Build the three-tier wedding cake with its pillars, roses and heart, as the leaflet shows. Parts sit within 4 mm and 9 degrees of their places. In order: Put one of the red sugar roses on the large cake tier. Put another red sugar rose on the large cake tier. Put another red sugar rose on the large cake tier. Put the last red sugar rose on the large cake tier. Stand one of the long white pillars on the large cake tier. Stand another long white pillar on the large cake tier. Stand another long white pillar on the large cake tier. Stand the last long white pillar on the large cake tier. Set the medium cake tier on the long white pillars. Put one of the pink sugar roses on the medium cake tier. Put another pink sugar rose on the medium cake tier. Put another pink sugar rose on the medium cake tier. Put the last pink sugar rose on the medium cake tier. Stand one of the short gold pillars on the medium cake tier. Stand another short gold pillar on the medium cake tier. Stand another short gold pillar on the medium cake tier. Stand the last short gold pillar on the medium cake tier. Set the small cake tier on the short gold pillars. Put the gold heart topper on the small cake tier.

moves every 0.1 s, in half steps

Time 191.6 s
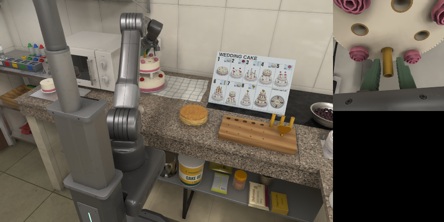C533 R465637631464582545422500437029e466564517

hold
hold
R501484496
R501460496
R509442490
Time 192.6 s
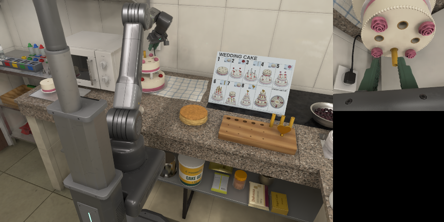C533 R482624615466581547419500441028e471552504

R594512408498512499500
R596514409497514501500
R596514409497516501500
R596514409496518499500
R594514410497520497500
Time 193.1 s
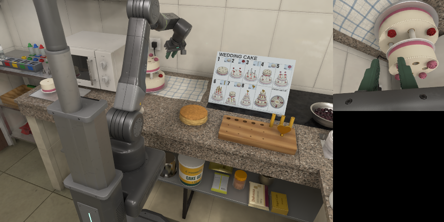C533 R509628590473582550411499454028e480543488

R596516409498522499500
R596516409498524499500
R596514409496524499500
R596514411496524499500
R596514409496526499500
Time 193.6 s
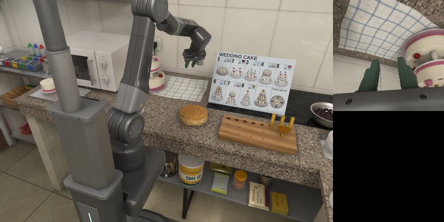C533 R536633565485583553403498475028e487539476

R596516409496526499500
R596514409496526499500
R596514409496526499500
R594514408498526499500
R594514408498526499500
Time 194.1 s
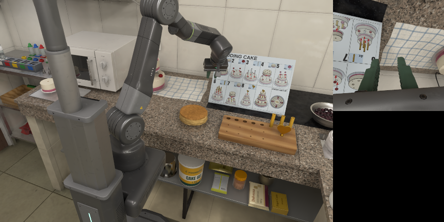C533 R563637540499585553400498500028e495538468

R596514409496524499500
R596514411497522497500
R594516410497522497500
R594514408498522499500
R594514408498520499500
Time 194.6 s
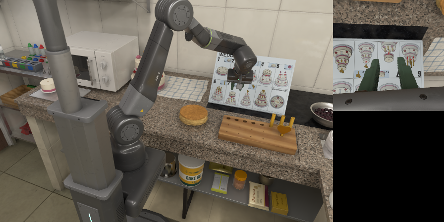C533 R590642515510586551402499522028e507541462

R593514408498518499500
R592514410498516499500
R593514408498514499500
R592514410498510499500
R585518418499508497500
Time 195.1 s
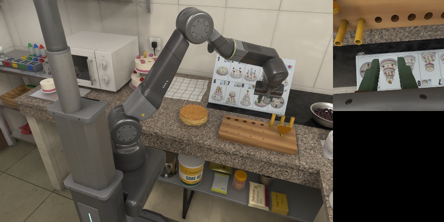C533 R614646492516586548406499533028e523549454

R571526430499506497500
R547530450
R522532476
R506522494
R499510497
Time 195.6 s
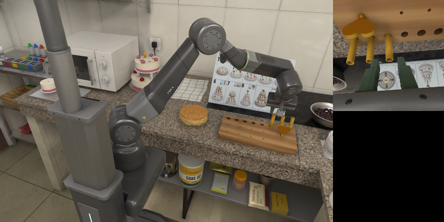C533 R626654480518586547406500535028e533557451

hold
hold
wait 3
R495496503
hold
R496498501
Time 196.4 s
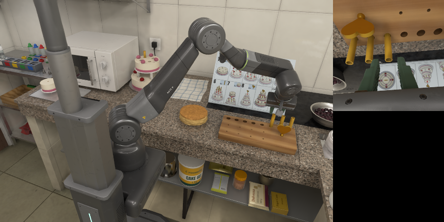C533 R626654481518586547407500536028e533557451

hold
hold
R504504514
R509510530
R514520542
R513528544
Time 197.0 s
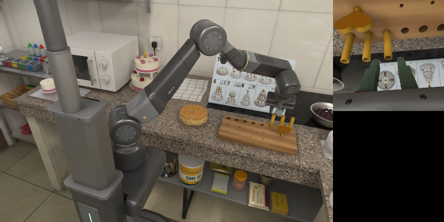C533 R628656486518587547406500535028e536560454

R508536528
R502540507
R498534499
R496524499
R496510499
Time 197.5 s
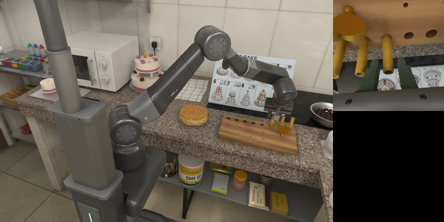C533 R629666490518586547407500536028e540565456

hold
hold
R498498499500502500484
R498500499
hold
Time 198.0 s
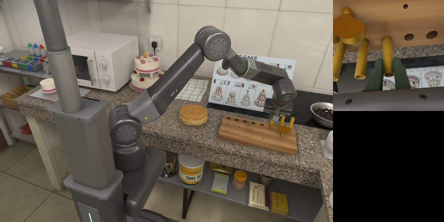C533 R629667490518586547407500536015e540565456

hold
hold
R498498499500500500496
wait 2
R496490499
R496478499
R498460499
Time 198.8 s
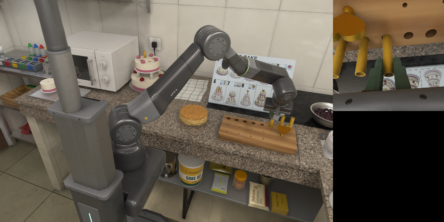C533 R629666490518587547407500536015e539564456

R496444501
R484430512500498500500
R466424527
R440438548500498500500
R416456566500496500500
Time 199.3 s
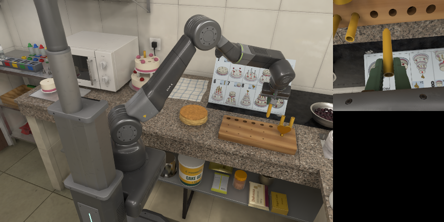C533 R622648496518587547406500535015e529554457

R407466575500494500500
R404470578500494500500
R404472578500494500500
R404470578500492500500
R404470578501490503500
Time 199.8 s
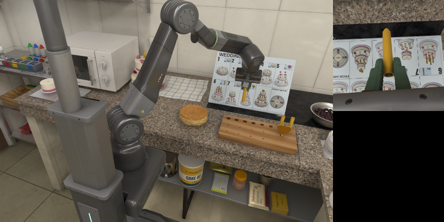C533 R599640516516587547405501530015e510543463

R404472578501488503500
R404472578500488500500
R404470578500488500500
R402470578500488500500
R404470578502488501500
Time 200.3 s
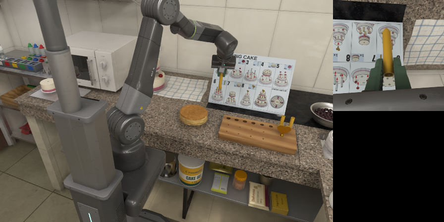C533 R570632540510587549402500519015e494538467

R404470576502486501500
R404472576500486500500
R404470578500488500500
R402470578502486501500
R404472576502486501500
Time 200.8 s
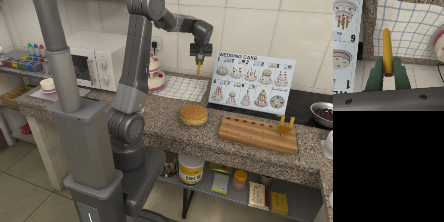C533 R543624563503587550400500506015e483536471

R404472576502488501500
R404470576500488500500
R404470576500488500500
R404472576502488501500
R404472576501488503500
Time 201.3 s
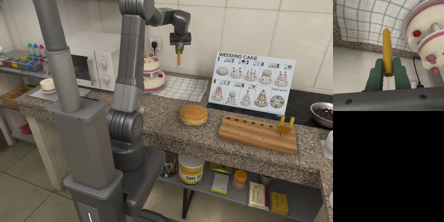C533 R520617583498587550400500496015e475537478

R404470576501490503500
R406472577500492500500
R406470577500492500500
R407472575502492501500
R410482572502494501500
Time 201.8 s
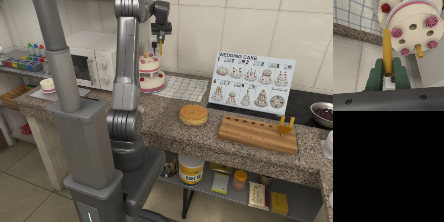C533 R491609607493587549401500487015e467542490

R415498567502496501500
R435524553
R457544535502498501500
R480542517
R493530502
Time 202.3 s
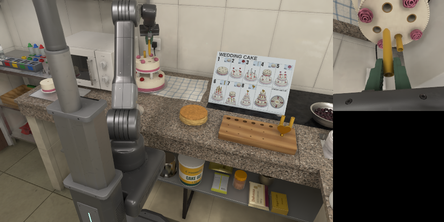C533 R475616620492586550401500484015e462549501

R499514496
hold
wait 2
R503498497
R506498496
hold
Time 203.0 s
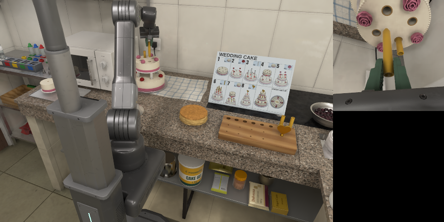C533 R475618620492586550401500484015e462549501

hold
hold
R510500509
R519502521
R523508526
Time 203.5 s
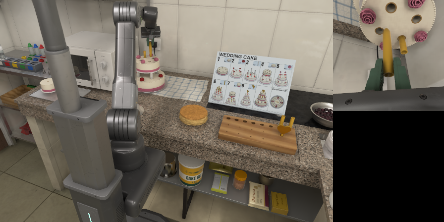C533 R477619622492586550401500484015e463551504

R521516526
R514532515
R505548504
R499552496
R499552496
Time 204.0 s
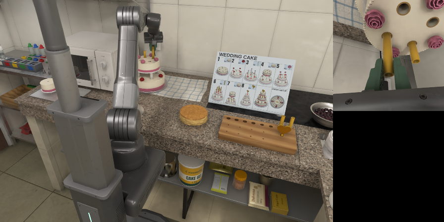C533 R480628626492586550401500484016e464556509

R501542498
R501530498
R501514496
hold
hold
R501498498500500500513
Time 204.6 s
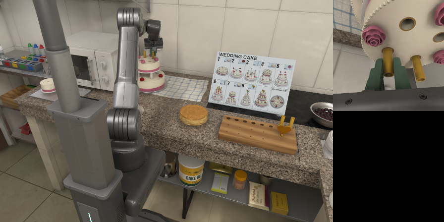C533 R480637626492586550401500484015e464557511

hold
hold
hold
hold
hold
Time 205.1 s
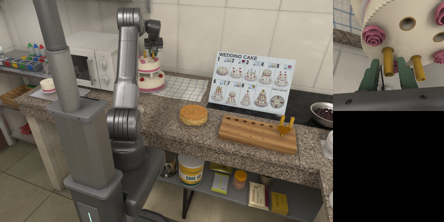C533 R480637626492586550401500484028e464558511

R501494496
R501472496
R502450494
R513438485
R528442471
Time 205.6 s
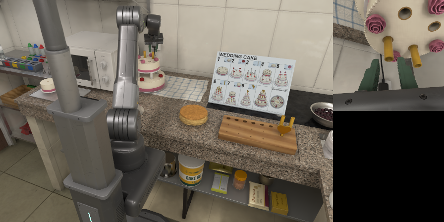C533 R481628625492586550401500484028e465555508

R553464446500502500500
R576490426500504500500
R589504413500504500500
R592512410500506500500
R593514408502508501500
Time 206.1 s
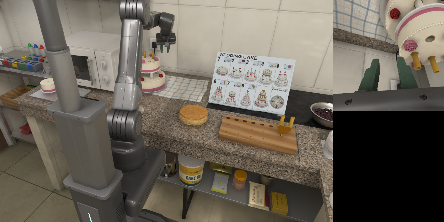C533 R502625605494586550401500488028e472545494

R593516408503508499500
R593514408501508498500
R593514408500510500500
R593514408500510500500
R593514408500512500500
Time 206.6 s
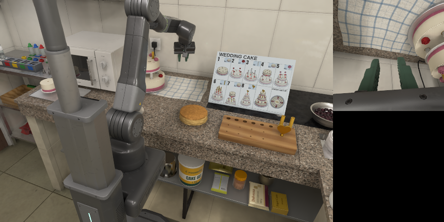C533 R525629583498585552400500496028e481539480

R592514410501512498500
R592516410501512498500
R593514408503512499500
R593514408502514501500
R592514410500514500500
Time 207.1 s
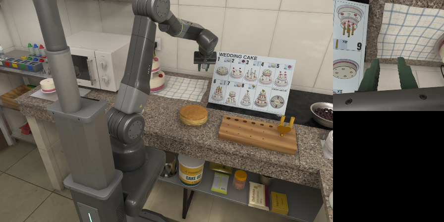C533 R551633557504584554400500507028e489537471

R592514410501514498500
R592514410503514499500
R592514410503512499500
R593514408501512498500
R591514407500512500500
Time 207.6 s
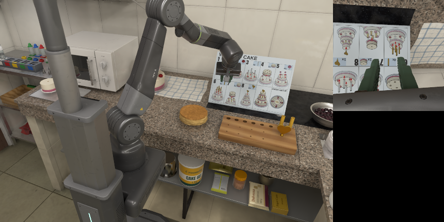C533 R580638530512583554402500521028e501539464

R590514409500512500500
R592514410503512499500
R590514409503510499500
R590514409501510498500
R590514409501508498500
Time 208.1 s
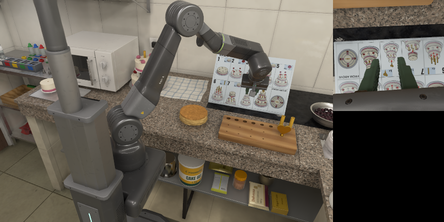C533 R606642504517582554405500531028e517545457

R589512411500508500500
R590514409500506500500
R587516412501506498500
R575522423
R557530440
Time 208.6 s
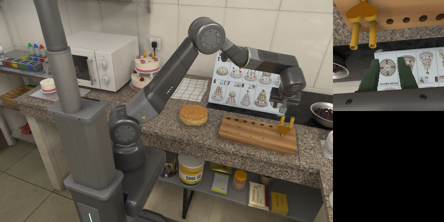C533 R630647480520582554406500535028e534557448

R534532465
R512528487
R501514496
hold
hold
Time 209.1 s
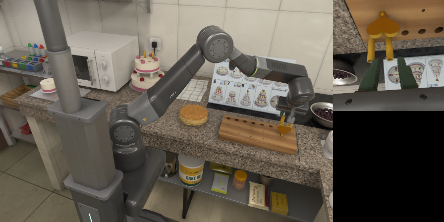C533 R635654475520582553407500536028e539562446

hold
hold
R496498501
R493498502
R495498503
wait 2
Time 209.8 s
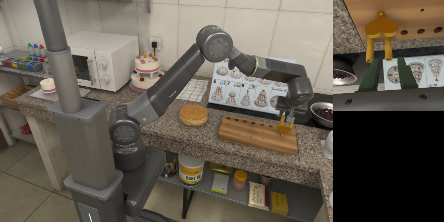C533 R635654476520582553407500536028e539562446

R499500508
R503504518
R511510533
R516516543
R512520540
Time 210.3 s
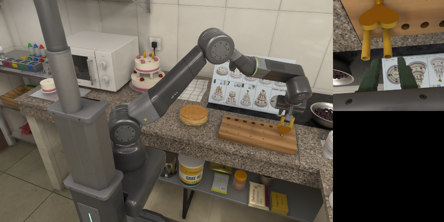C533 R638657484520582553407500536028e541565450

R509520530
R503530516
R501538504
R498534499
R496524499
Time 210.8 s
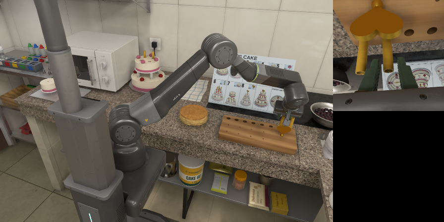C533 R639666487520582553407500536028e545570453

R496510499
hold
hold
R497498497500502500484
hold
R498498499
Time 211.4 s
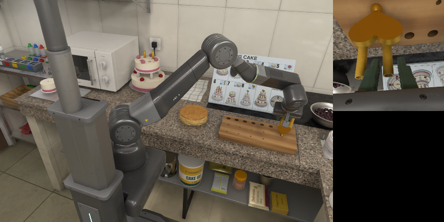C533 R639667486521582553407500536028e545571453

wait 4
R498498499500500500496
hold
hold
R496490499
R496478499
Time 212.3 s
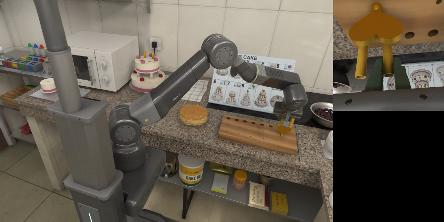C533 R639666486521582553407500536015e545570453

R498460499
R496444501
R482430511
R461426523500498500500
R432438543
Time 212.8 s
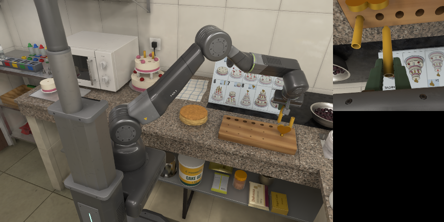C533 R635651489521582553407500536015e538562453

R407456561
R396468568500498500500
R394472569500496500500
R394472569502496501500
R392472568502496501500
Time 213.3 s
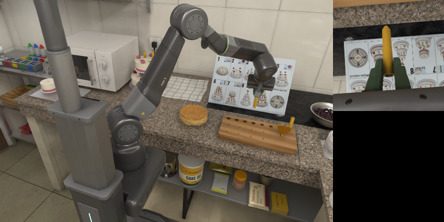C533 R608641508520582554406500534015e517546459

R392472568499494502500
R394472569499494502500
R394474569500494500500
R392474568500494500500
R392472568500494500500
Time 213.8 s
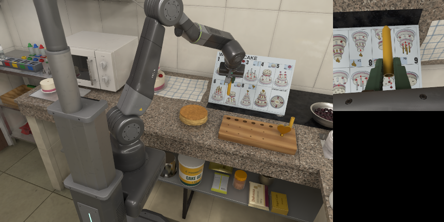C533 R578634527517582555404500529015e496537461

R394472569500494500500
R391474570502494501500
R391474570502494501500
R394472569500494500500
R394472569500494500500
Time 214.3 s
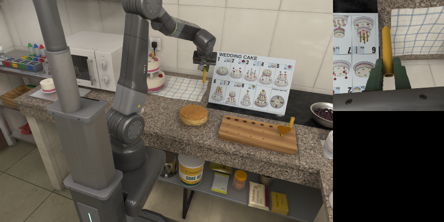C533 R549627547514582555403500524015e480532461

R394474569502494501500
R394472569502492501500
R394472569499492502500
R394474569499494502500
R394474569502494501500
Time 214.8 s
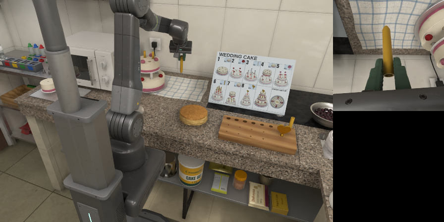C533 R520620567511582556402500519015e470531463

R393474566502494501500
R395474567500494500500
R394474569500494500500
R394472569
R396472568502496501500
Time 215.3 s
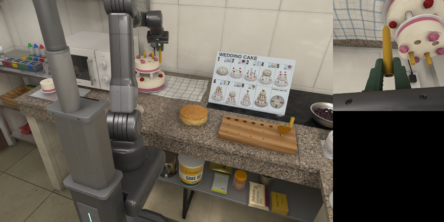C533 R490613587508582556401500514015e463533470

R396472568502496501500
R396476568501496503500
R397484566
R405496560500498500500
R427522546
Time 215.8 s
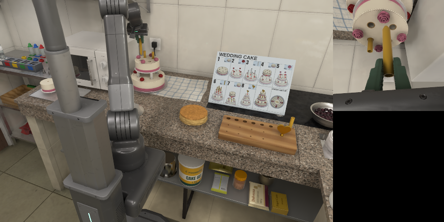C533 R462609606507582556401500512015e454538483

R450544532502498501500
R476544515
R493532502
R501514496
R501504496
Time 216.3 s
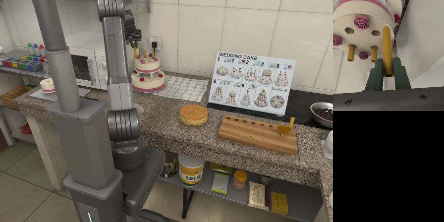C533 R455618611506582557401500511015e451542489

hold
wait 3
R503498497
R506498494
hold
hold
